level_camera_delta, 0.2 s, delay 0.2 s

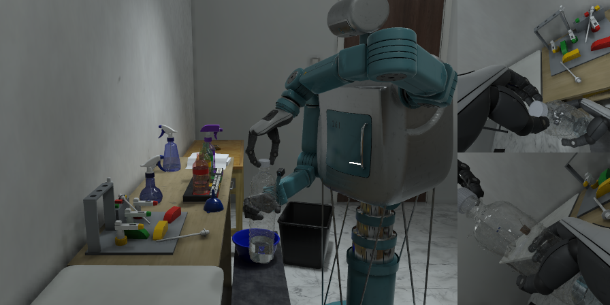R 94 378 1009, 27 -6 -96, -96 1 -27, 39, tips 14 16 123, 20 75 125, 3 66 128. L 89 245 1032, 0 100 0, 91 0 41, 27, tips 15 -25 124, 24 -66 126, 6 -68 125. Base. Camera 1225, 0 21 98, 100 2 0

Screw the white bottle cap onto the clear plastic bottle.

R500500500500500500485t502524496i500492499m501482494 L500500500500500500482t501485496i499508497m500507497
